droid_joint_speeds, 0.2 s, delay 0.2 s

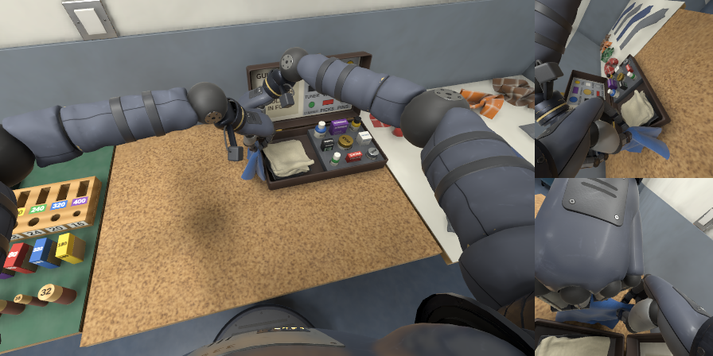R joints 79 20 -86 58 112 -58 -53, 637 -34 142, 0 4 -100, 16 99 4, 0, tips 15 41 122, 17 56 124, 7 45 63, -10 43 56, -22 42 51. L joints 83 23 -93 95 70 -48 -2, 547 -43 162, 23 7 -97, -25 97 1, 0, tips 15 -40 124, 17 -55 124, 7 -46 62, -10 -44 55, -22 -42 51. Torso joints 746. Base. Head -8 55. Camera 122 -10 627, 57 -8 -82, -14 -99 0

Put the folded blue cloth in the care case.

[-0.06, 0.10, 0.08, -0.07, 0.06, -0.10, -0.17, 1.00, 0.000, 0.000, 0.000, 0.000, 0.000, 0.000, 0.000, 0.000, 0.000, 0.000, 0.000, 0.000, 0.000, 0.000, 0.000, -0.03, -0.27, -0.02, -0.23, -0.06, -0.05, 0.05, 1.00, 0.000, 0.000, 0.000, 0.000, 0.000, 0.000, 0.000, 0.000, 0.000, 0.000, 0.000, 0.000, 0.000, 0.000, 0.000, 0.000, 0.000, 0.000, 0.00, 0.00, 0.00]
